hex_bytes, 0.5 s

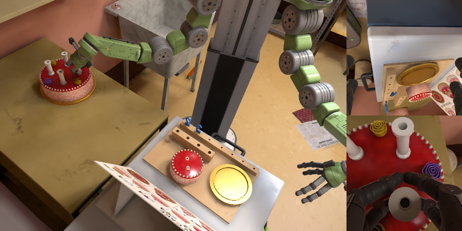R -375 866 985, -45 80 39, 63 -2 77, 0, tips 19 -7 146, 18 6 146, -18 16 146, -18 -15 146. L 567 875 443, -58 81 6, -43 -25 -87, 126, tips 19 74 146, 18 -74 146, -18 -74 146, -18 74 146. Base. Camera 990, 7 77 64, 100 -10 0

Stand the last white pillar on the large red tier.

7548038E3800800800FFF80080080080080080080080080080080080080B7FA7FB800800800000800800800800800800800800800800800800800800800
